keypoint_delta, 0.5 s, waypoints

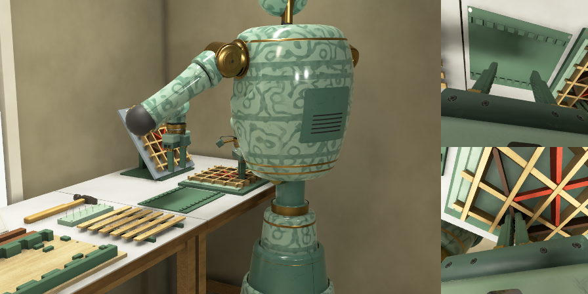R 82 538 2103, 0 100 0, -26 0 97, 5. L -150 456 1931, 0 100 0, 50 0 87, 60. Base. Camera 569, 0 20 98, 100 0 0

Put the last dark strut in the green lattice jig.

R500497500505500486497500515 L499500501501501499501501499 B500500500
